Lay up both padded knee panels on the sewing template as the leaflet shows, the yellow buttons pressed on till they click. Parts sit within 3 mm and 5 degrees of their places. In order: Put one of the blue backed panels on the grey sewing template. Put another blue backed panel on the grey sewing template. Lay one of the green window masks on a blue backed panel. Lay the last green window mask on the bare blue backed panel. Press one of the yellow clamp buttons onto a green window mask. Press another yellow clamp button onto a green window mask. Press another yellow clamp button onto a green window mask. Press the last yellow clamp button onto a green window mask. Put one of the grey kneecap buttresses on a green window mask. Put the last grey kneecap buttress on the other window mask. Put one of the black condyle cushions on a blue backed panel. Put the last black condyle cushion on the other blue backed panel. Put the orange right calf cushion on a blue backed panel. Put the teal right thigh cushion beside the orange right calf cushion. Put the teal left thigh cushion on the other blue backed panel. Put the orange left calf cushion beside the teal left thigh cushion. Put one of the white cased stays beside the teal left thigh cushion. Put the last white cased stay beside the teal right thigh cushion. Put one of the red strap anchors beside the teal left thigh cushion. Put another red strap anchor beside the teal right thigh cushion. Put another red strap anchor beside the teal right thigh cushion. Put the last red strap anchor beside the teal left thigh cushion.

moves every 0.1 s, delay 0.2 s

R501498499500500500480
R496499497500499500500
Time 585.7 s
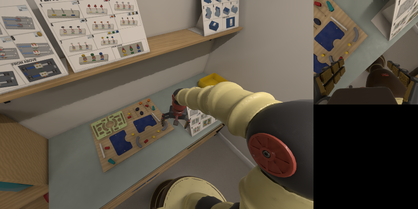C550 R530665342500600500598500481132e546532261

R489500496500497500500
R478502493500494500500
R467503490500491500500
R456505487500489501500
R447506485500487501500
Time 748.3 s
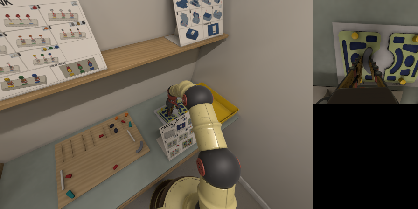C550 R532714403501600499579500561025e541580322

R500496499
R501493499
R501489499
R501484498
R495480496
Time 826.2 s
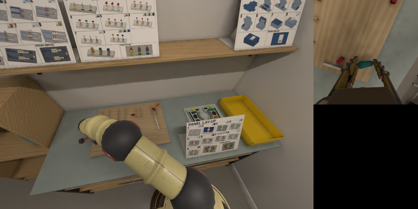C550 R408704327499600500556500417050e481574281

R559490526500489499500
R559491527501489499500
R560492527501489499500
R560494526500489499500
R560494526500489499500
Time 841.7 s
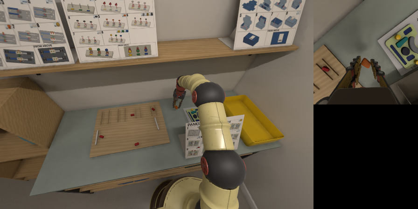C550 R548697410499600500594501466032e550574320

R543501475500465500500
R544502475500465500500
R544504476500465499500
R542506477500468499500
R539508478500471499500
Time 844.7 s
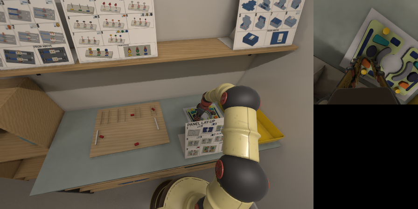C550 R592712388499600501570500572032e572572312

R500501499
hold
hold
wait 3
R500499498500501500510
R500499498500501500505
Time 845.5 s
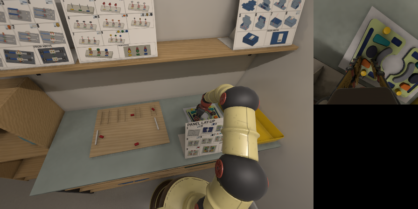C550 R592714388500600501570500572032e572573313

R500499499500500500500
hold
hold
hold
R501496499
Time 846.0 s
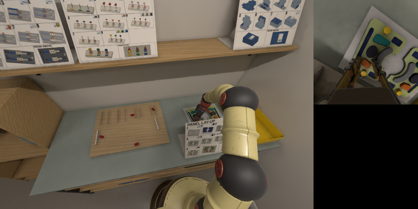C550 R592714387500600500570500571040e572573313

R501493498
R500489499
R500486499
R495481499
R487477499
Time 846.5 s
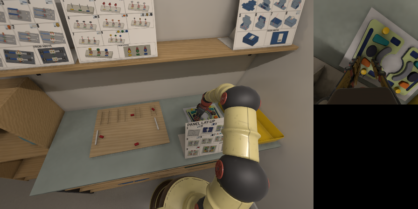C550 R592711387500600501570500571038e572571312

R474475500
R460478500500503500500
R450482501500506500500
R443487500499508500500
R440490500499510500500
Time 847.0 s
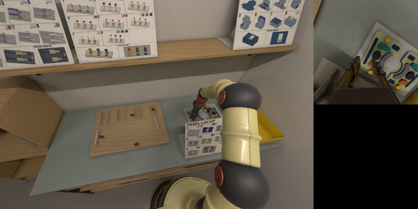C550 R579701388500600501572499569038e566565308

R438492501500511501500
R439494501500511501500
R439496500500511501500
R439499500500511501500
R439501499500511501500
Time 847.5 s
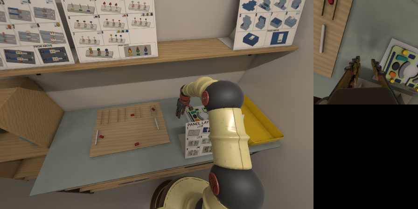C550 R545697388501600500585499553038e548562307

R439503500500511501500
R439504500500511501500
R442507500500511501500
R448510500500510501500
R457512500501507501500
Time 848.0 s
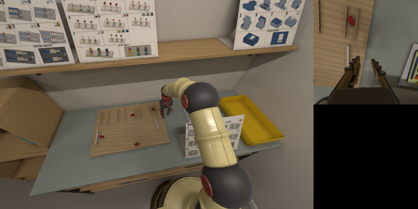C550 R516699388501600500593499537038e536564308

R467514500501504501500
R479514499
R489512499
R496507499
R500502499500500501500
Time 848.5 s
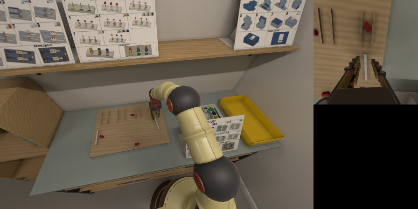C550 R498706389501600500596499528038e525571311

hold
hold
hold
R500498498500500500484
hold
R501498499
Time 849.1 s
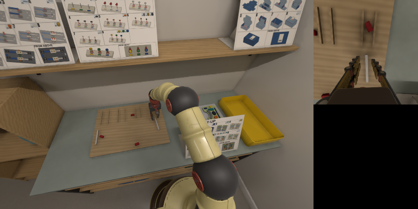C550 R497708389500600500596500528038e524573312

hold
hold
hold
hold
hold
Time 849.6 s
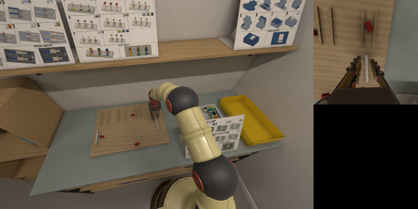C550 R497708389500600500596500528027e524573312

hold
hold
R503502492
R506505486500501501500
R507507485
R505506490
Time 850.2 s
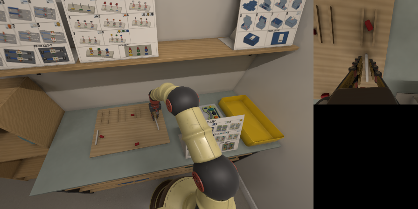C550 R498709387500600500596500528022e524572312

R502507494
R501508498
R501507499
R501504499
R501501499
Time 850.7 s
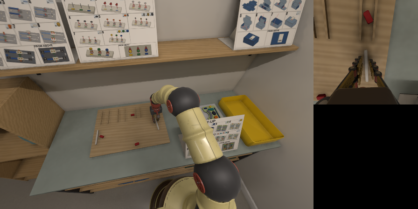C550 R499714384499600500596501527022e525573312

hold
hold
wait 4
R500498498500500500486
hold
hold
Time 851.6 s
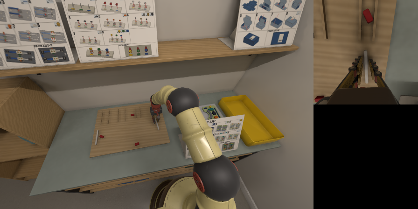C550 R499715384499600500596501527022e524574312

R501498499
hold
hold
hold
hold
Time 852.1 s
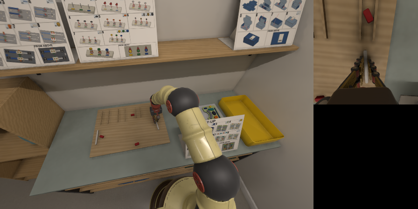C550 R499715384499600499596501527012e524574312

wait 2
R501497499
R501494499
R501489499
R502484499
R507480500500501500500
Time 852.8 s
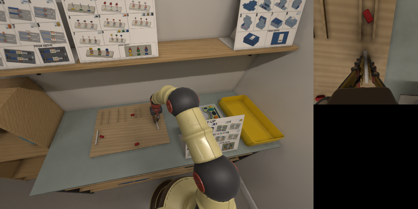C550 R499713384499600500596501527011e525573311

R515477502500502500500
R526475505500502500500
R539476507
R550479509
R557483510
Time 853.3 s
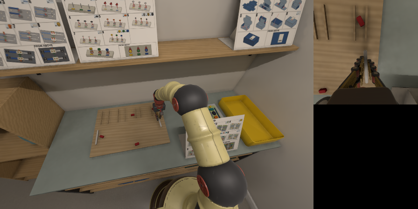C550 R507704386499600500597501525011e529568309

R560488511
R561492511
R562495512
R562497512500499499500
R562500511
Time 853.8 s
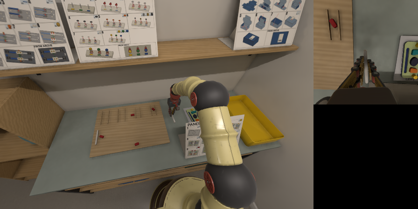C550 R536698392499600499597501525011e543564309

R562504511501499499500
R559507511501499499500
R553510509
R544512507500499499500
R533515505
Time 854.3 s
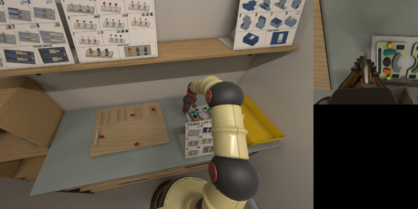C550 R569701399499600499596501527011e560570315

R522515503
R512512501
R505508500
hold
hold
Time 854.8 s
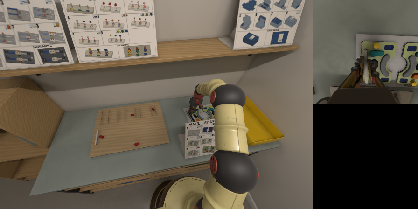C550 R580708401500600499596501528011e566576318

hold
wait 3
R500502498
R500506497500501500500
R500509497
R500509498
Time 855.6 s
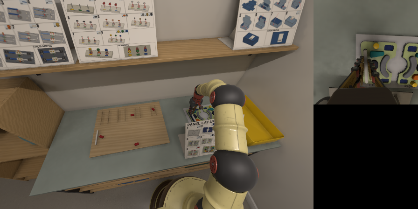C550 R580709401500600500596500528011e566576319

R500507499
R501505499
R501502499
R501502499
hold
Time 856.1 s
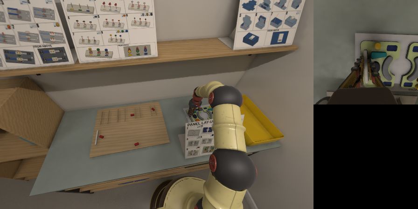C550 R580713401500600499596500527011e566579320

hold
hold
hold
hold
hold
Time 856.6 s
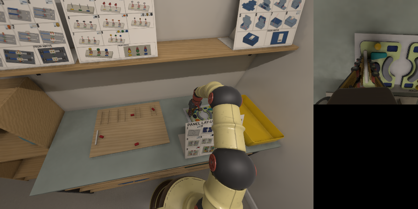C550 R580714401500600499596500527011e566579321

R501497499501499500500
hold
hold
R501499499
R501501499
hold
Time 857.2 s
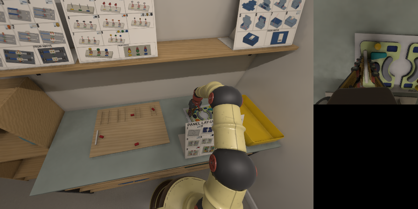C550 R580714401500600500596500528011e566579320

R500502498
hold
hold
hold
hold
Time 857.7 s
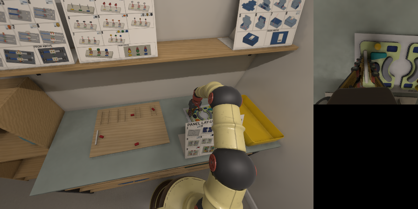C550 R580714401500600500596500528011e566579321

hold
R500502498500500500510
R500502498500500500503
R500500498
R501497498
R500491498
R500484499
R493479497
R482478494500498500500
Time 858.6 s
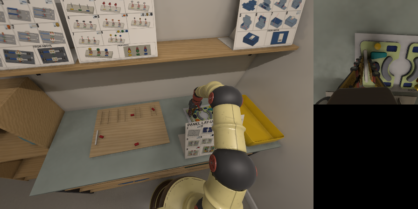C550 R580713401500600500596500528014e566579320

R467480490500497500500
R454482487
R445485483500499500500
R439487482
R436489482499499501500
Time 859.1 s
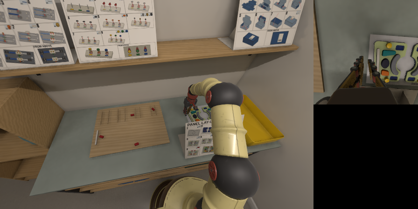C550 R564703397501600500595499530014e559570315

R435491481
R435493481
R434493481500500501500
R434494481
R434494481
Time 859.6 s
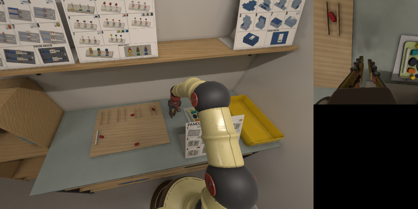C550 R531699387501600500595499531014e543563308

R434495481
R434496481
R434497481
R434497481
R434497481500501501500
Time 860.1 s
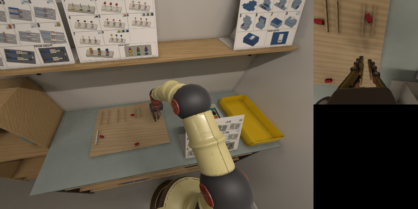C550 R497697378501600500595499531014e527562302

R434498481
R434499481500501501500
R434499481500501501500
R434499481500502501500
R434500481
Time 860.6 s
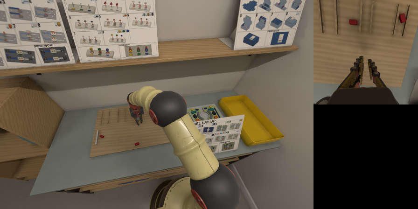C550 R462697368501600500595499530014e511565298

R434501481500502502500
R434502481500503502500
R435503480500503501500
R435503481500503501500
R434504481500503501500
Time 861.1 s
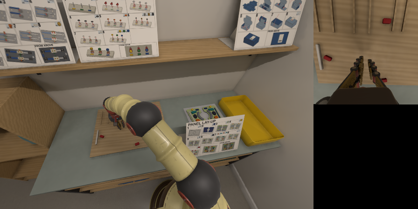C550 R428698358501600500597499526014e493573295

R435505481500503501500
R438507482501503501500
R444508484501503502500
R453509486
R462509489
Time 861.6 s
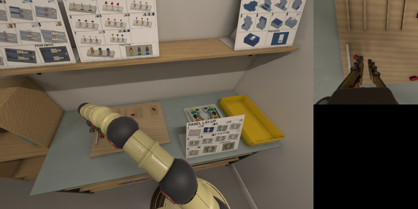C550 R392702348501600500598499520014e472593292

R474510492
R485510495500500501500
R494506497
R499502498
hold
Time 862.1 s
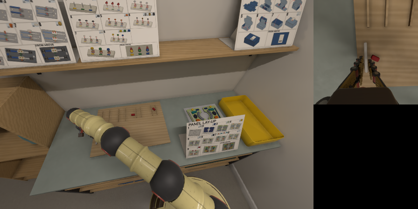C550 R379707345501600500598499520014e465605291

hold
hold
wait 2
R502497498
R503497498
hold
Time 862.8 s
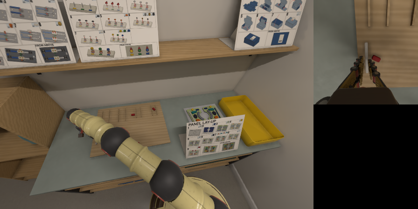C550 R379708345500600500598500520014e464606291

hold
hold
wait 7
R503501492500500500507
R505505487
R506507486500501501500
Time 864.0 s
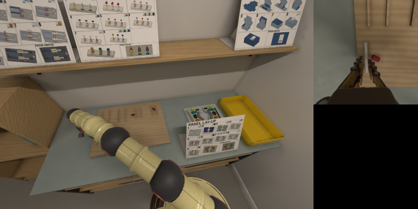C550 R379708345500600500598500520014e464606291

R505506491
R503506495
R501508498
R501507499
R501504499
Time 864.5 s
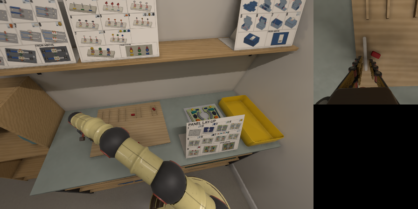C550 R381712340499600500598501519021e465603289

R501500498
R502499498
hold
hold
hold
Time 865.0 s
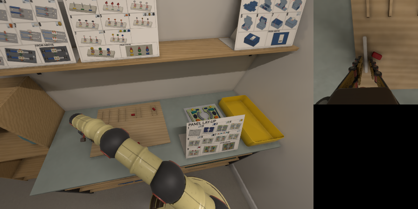C550 R381715340499600500598501519021e464605289

hold
hold
R501498498500500500486
hold
hold
R501497499
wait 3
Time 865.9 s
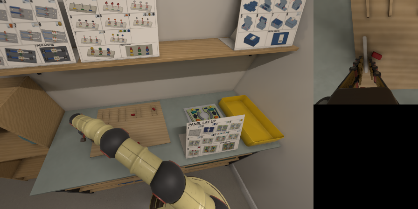C550 R381715340499600500598501519015e464605289

hold
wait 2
R501496499
R501493499
R502489499
R505485499
